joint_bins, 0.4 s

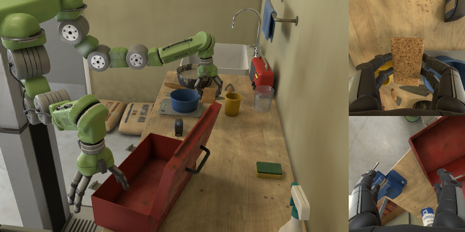R joints 46 16 87 14 110 160 18, 428 -549 1107, 0 0 -100, 69 72 0, 126, tips 18 -74 147, 18 74 147, -18 74 147, -18 -74 147. L joints 6 39 43 29 49 -129 37, 693 245 1049, 15 -3 -99, -99 7 -15, 57, tips 19 37 146, 18 -37 146, -18 -36 146, -18 37 147. Torso joints 756. Camera 731 -1241 1770, -12 86 -50, 99 14 1

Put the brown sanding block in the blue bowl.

128 129 127 128 128 128 128 255 128 128 128 128 128 128 128 128 128 128 128 128 152 67 192 140 169 70 93 86 128 128 128 128 128 128 128 128 128 128 128 128 128
